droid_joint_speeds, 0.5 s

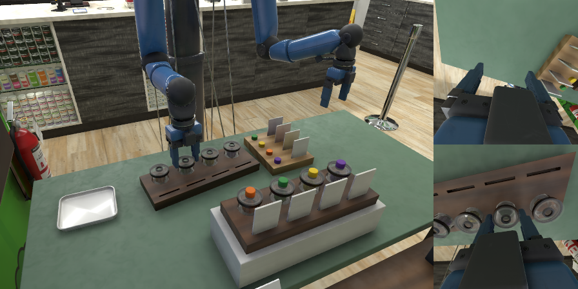R joints 12 -9 110 0 -101 -8, 371 -276 930, 0 0 -100, -6 -100 0, 56. L joints 12 7 108 0 -114 -12, 454 297 1012, 0 0 -100, 0 -100 0, 94. Torso joints 830. Base. Camera 1001 -597 1466, -68 47 -56, 56 83 1

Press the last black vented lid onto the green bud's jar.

[-0.01, -0.01, 0.08, 0.00, -0.07, 0.01, 0.51, 0.01, -0.01, 0.01, 0.00, 0.00, -0.01, 0.00, 0.000, 0.000, 0.000, 0.000]
